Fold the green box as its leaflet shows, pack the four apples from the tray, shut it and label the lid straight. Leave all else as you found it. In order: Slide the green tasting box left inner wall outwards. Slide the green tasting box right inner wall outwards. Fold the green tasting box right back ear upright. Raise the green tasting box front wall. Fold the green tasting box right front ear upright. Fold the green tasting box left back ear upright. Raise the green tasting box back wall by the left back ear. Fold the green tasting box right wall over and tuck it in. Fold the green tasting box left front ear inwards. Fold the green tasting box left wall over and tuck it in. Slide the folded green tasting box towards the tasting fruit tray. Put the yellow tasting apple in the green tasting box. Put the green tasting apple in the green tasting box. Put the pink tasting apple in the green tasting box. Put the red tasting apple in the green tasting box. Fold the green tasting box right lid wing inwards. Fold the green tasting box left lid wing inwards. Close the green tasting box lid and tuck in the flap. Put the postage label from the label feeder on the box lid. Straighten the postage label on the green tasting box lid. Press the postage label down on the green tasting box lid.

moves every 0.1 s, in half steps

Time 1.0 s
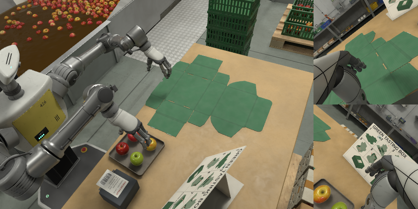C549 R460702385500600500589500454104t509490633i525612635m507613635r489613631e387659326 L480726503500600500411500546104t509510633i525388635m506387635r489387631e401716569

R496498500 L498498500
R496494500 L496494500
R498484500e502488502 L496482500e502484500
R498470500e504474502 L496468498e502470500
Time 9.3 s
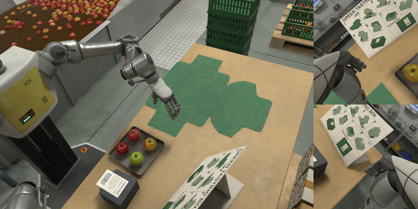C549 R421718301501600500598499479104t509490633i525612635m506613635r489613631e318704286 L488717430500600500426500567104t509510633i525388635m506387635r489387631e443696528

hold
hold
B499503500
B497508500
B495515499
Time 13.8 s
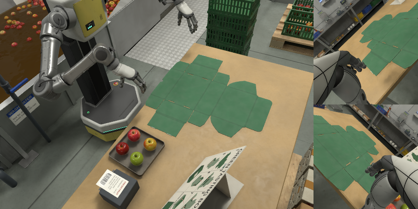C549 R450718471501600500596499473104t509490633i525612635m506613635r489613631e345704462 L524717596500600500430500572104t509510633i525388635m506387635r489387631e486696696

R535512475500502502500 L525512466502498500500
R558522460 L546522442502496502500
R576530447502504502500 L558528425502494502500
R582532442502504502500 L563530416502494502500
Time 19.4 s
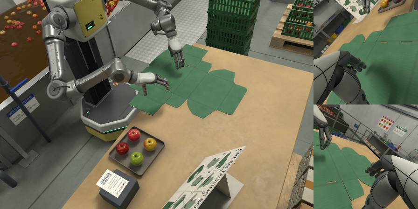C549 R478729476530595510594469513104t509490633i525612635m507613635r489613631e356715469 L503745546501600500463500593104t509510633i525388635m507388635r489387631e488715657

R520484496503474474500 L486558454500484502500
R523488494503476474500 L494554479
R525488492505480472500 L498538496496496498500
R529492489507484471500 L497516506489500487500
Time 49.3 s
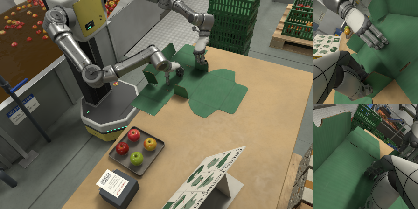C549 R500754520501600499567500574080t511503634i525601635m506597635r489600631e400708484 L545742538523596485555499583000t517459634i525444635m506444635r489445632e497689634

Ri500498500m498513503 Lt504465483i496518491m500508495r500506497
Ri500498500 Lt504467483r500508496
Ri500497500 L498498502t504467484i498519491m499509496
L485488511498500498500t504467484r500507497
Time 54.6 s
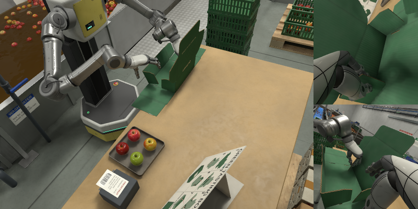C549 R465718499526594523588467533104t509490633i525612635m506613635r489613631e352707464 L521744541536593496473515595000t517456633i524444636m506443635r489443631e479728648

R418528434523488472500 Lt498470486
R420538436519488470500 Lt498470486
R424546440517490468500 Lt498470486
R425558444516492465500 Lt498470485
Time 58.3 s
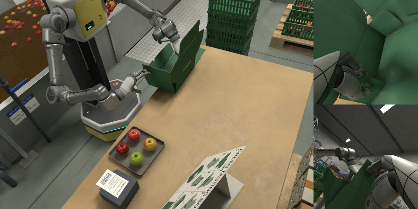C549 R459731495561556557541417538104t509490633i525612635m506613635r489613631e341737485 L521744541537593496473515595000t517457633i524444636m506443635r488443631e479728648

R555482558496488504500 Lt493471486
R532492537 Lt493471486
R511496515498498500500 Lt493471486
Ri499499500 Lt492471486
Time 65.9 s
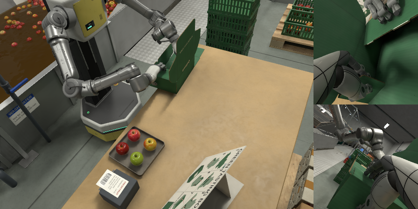C549 R479740511524587544541450576078t511508635i525602636m507602635r489601631e374719476 L520745541536593496473515595000t517458633i525445635m505444635r489443631e478729648

R502506502t499502500i499497500m500498500r500499500 Lt492470486
R500506504t499503500i499497500m500498500 Lt492470486
R501508506496500504500t499503499r500499500 Lt492470486m501508496
R503510508489500507500t499503499i500497500m500498500r500499500 Lt492470486
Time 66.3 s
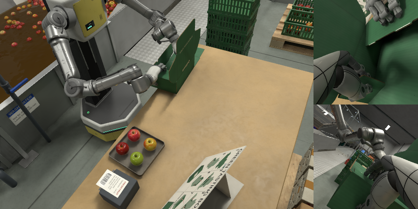C549 R479742511523587544540451577075t512509635i525600636m507600635r489601631e375719477 L520745541536593496473515595000t517458633i525445635m506444635r489443631e478729648

R505510509487500507500t499504500i500497500m500498500 Lt492470486
R503506508491502505500t500505500i500496500m500496500r500499500 Lt492470486m499507497
Rt500506500 Lt492470486
Rt500506500r500499500 Lt492470486
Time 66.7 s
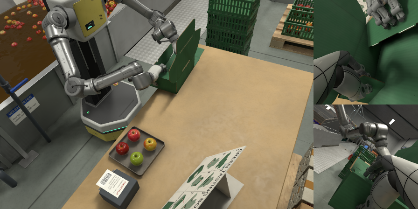C549 R480743512520590538543457580072t512509634i525597636m507597635r489600631e376718476 L520745541536593496473515595000t517458633i525445635m507444635r489443631e478729648

Rt500506500m500499500r500499500 Lt492470486
R500504504498500500500t500506500 Lt496482493i497512495m500505498r500502499
R500508504494500501500t500506500r500499500 L498504502t499497499i499502499m500501500r500501500
R502510504491500505500t499506500r500499500 L498502502t500501500i500499500m500499500r500499500
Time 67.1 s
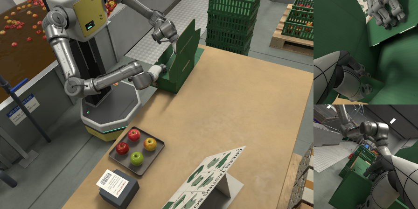C549 R479743512520591536543459581071t512511634i525597636m507597635r489599631e376718476 L520745541536593496473515595000t517459634i526445635m507444635r489443631e478729649

R502512504491500505500t499505500 L500498500
R500512504491500505500t499504500r500499500 L498490502i500499500m500499500r500499500
R500512504491500505500t499506500i500496500m500497500 L491476505t500500499i500499500m500499500r500499500
R498512504489500505500t499505500r500499500 L483460508t500503500i500496500m500496500r500496500
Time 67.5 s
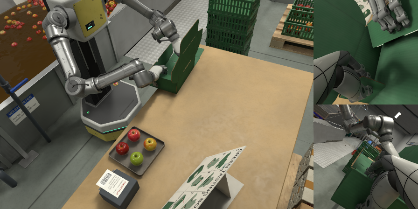C549 R480746511516594531544465583068t512512634i525596636m507596635r489598631e377716475 L519743542536593496472514595002t517461634i525443635m507442635r489441631e479729648

R498510502491500505500t499505500i500496500m500496500r500499500 L473438513500502502500t499508500i500490500m500491500r500494500
R496510500491500505500t499505499i500497500 L471434513502508504500t498512500i500487500m500488500r500489500
R496512500489500505500t499505499i500497500m500497500r500499500 L478454504505516511500t498512500i500487500m500488500r499487500
R498512500489500505500t498505499i500496500m500497500 L484480494508522517500t498510500i500488500m500489500r499487500
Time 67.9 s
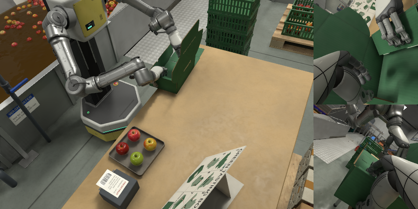C549 R479748511513596524545472585060t513517634i525593636m507593635r489597631e378715475 L514732543532595495478512597026t515472634i525430635m507430635r489429631e482724649

R498510500489500505500t498504500i500495500m500496500r500499500 L489496491508526521500t498509500i499489500m500489500r500489500
R496510500489500505500t498504500m500496500r500499500 L491502489508530523500t498510500i499489500m500489500r500489500
R496510498489500505500t498504500i500496500m500496500 L493502487508530523500t498511500i500489500m500489500r500489500
R496510500489500507500t497504500i500496500m500496500r500499500 L491504487508530523500t498511500i500489500m500489500r500489500
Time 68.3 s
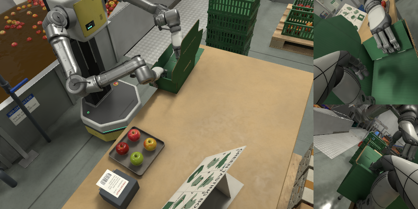C549 R479750510509598518546480587053t514520634i525589636m507589635r489596631e379714475 L511733541516599497497504600053t513485634i525415635m507416635r489415631e487717647

R498508500489500507500t500504499i500496499 L491506487506528521500t498511500i500489500m500489500r500489500
R498506500489500505500t500505499i500495499m500496500r500499500 L493514489506526519500t498511500i500490500m500489500r500490500
R498506500489500505500t500506499i499495500m500496500r500498500 L493534491505520515500t499506500i500493500
R496506498489500505500t500506499i499495500m500496500 L495556493503514510500t500502500
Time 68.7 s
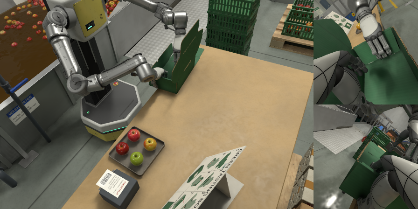C549 R479752510505599510546489588044t514525633i525584635m507585635r489594631e381712474 L509736538503600499515500599079t511497634i525402636m507402635r489402631e489713642

R496504498492500503500t500507499i499495500m500496500r500498500 L496580498501506506500
R496502498494500503500t500508499i500494500m500496500r500498500 L498584502
R498500500t499508499i500494500m500495500 L498566502
Rt499509498i500493499m500495499r500498500 L500540502
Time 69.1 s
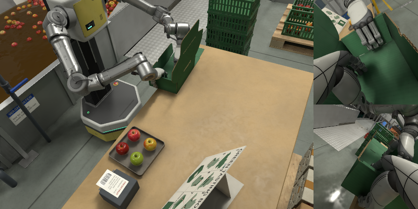C549 R478752509502600506546494588033t515530633i524579635m507580635r489592631e382711474 L509752538500600500518500598079t511497634i525401636m507401635r489401631e485719642

Rt499510498i500493499m500495499r500498500 L498526502
Rt499511498i500492499m500495499r500497500 L498522504
Rt499512497m500496499
Rt499514496i499492498m500495499r500497500 L500522504t500499500
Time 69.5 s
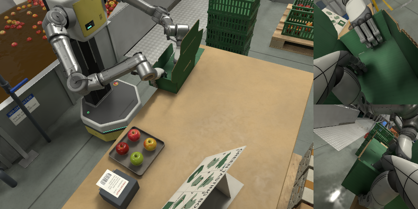C549 R478752509503600506546494588028t516532633i525576635m507576634r489589631e382711474 L509754538501600499518501598079t511498634i525402635m507402635r489401631e485720642

Rt499516495i499491498m499495499r500497500 Lm499498501
Rt499517495i499490498m499494499r500497500
Rt499518495r500497500 Lt500498500
Rt499519494i499490498r500497500 Li500499500
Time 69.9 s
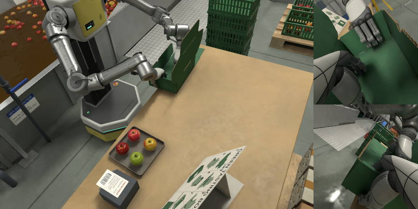C549 R478752509502600506546494588026t516533633i525574635m506575634r489586631e382711474 L509754538500600499518501598079t511498634i525402635m507402635r489401631e485720642

Rt499521493i499489497m500494498r500497500 Lm499497502
R500498500500502498500t499522493i499488497r500496500e498496496 Lt500497501
R498496496502502498500t499523492m500493498
R495496491506500497500t499524491i499487496r499496499
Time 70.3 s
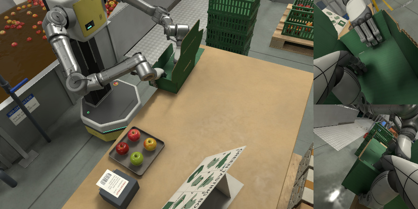C549 R477752508503600506547493588024t516535633i525574635m506574634r489581631e381711474 L509754538501600499518501598080t511498634i525401635m507403635r489401631e485720642

R493494487509500495500t499524491i499486496m500492498r499496499 Li500499500m498496502
R493494485511500495500t498523492i499485496m500491498r500496500
R491492485511500495500t497521492i498484495m500490497 Lt501496500
R491490487511500495500t497520492i498483495m499489497r500497500 Lm498495502
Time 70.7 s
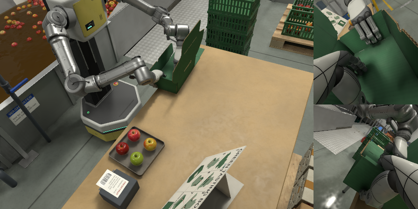C549 R477752506507599513546485587012t518543631i525571634m507571635r489577631e378712473 L509754538501600499518501598080t511497634i525401636m507402635r489401631e485720642

R491490487509502495500t496519491i498483494m499489496r500496499 Li500501500
R495494489t496518492i499484495m500490497
R497494492498500502500t495517492i499484495m500492497r500497500
R496496498487500507500t495517492
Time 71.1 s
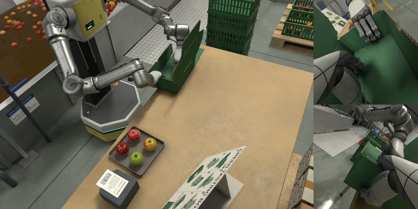C549 R476752504508598516546482587004t518547630i525567634m507567634r489573630e376713473 L509754538501600499518501598078t511495634i525401635m507400635r489401631e485720642

R498498500479500512500t495518492i498483494m499491497r500498500 Lt500499501
R500500502475500514500t494518492m499490497r500497500
R502502504475500514500t494518491m500490496 Lt500500501m498499502
R501502506483500510500t494519491m500490496r500498500 Lt500501500
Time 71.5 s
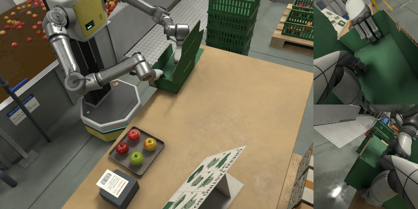C549 R476752505500600500547500588004t518546631i526566634m506566634r489570630e381708472 L509753538501600499518501598078t511494634i525401635m506399636r489401631e485720642

R501502508t494520491r500497500 L500524504m498500501
R501502506t494521490 Lt500499500i500501500m500499500
R500502504498498502500t494523489r500498500 Lt500493500i500504500m500501500
R500502504t494524489r500498500 Lt500493500m500501500
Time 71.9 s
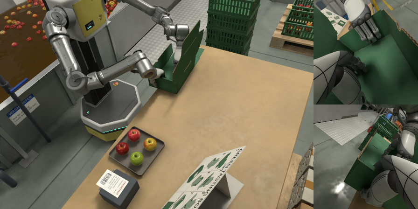C549 R476751505498600497547504588004t518544632i525564634m506565634r489567630e383707473 L509754537501600499518501598078t511496634i525402635m506401635r489401631e485720642

Rt493524489r500498500 Lt500495500i500502500
R500502504500500500500t497519492i498489496m500494498 Lt500497500i500501500
R500498504504500496500t497508497i499496499m500498499r500500499 Lt500498500
R500490504511498495500t500500499i500501500m500501500r500501500
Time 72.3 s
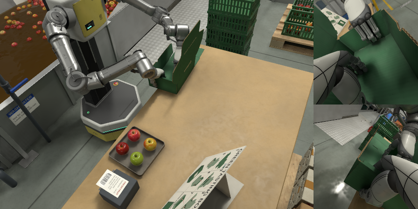C549 R476751505499600498547503588005t518543632i525564634m507565634r489566630e382708473 L509754537501600499518501598078t511496634i525402635m507400634r489401631e485720642

R502460502t500500499r500502500 Lt500499501
R506426501t500501499i500501500m500501500r500502500 Li500500501
R508404497498500500500t500501500i500501500m500502500r500502500
R509404493496500502500t500500499i500503500m500503500r500504500
